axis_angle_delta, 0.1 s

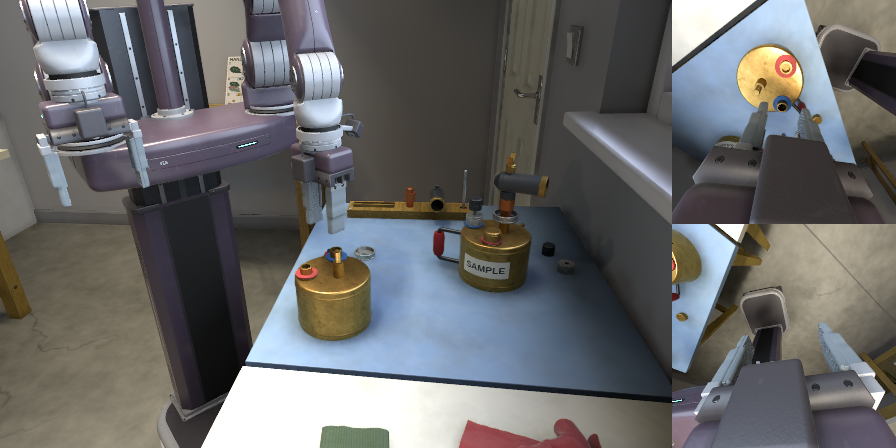R 289 -222 272, 0 0 -100, 0 -100 0, 94. L 418 65 173, 0 -1 -100, -100 -8 0, 45. Base. Camera 997 -321 486, -74 52 -42, 59 80 -5

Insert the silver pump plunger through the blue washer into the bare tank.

right position: 0.0 0.1 0.0; rotation: -0.91 -0.41 -0.11 0.1
left position: -1.2 5.4 0.7; rotation: 0.64 0.77 0.00 0.6; gripper: 2.3
base: 0.0 0.0 0.0
